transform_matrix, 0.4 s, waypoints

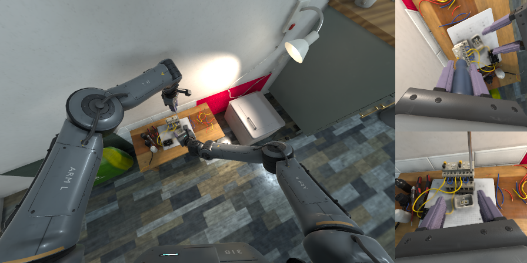R 552 95 401, 70 43 -57, 52 -85 0, 64. L 649 116 535, 3 1 -100, -97 25 -3, 30. Base. Head -2 67. Camera 219 -2 1175, 39 -1 -92, -4 -100 0
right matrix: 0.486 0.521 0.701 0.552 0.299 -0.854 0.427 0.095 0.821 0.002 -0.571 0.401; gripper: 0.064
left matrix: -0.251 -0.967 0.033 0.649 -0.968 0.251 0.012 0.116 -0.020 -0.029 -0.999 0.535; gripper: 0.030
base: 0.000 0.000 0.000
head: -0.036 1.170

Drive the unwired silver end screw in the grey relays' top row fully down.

right matrix: 0.487 0.521 0.701 0.551 0.299 -0.854 0.427 0.095 0.820 0.002 -0.572 0.401
left matrix: -0.426 -0.904 0.039 0.647 -0.904 0.427 0.010 0.116 -0.025 -0.031 -0.999 0.530; gripper: 0.000
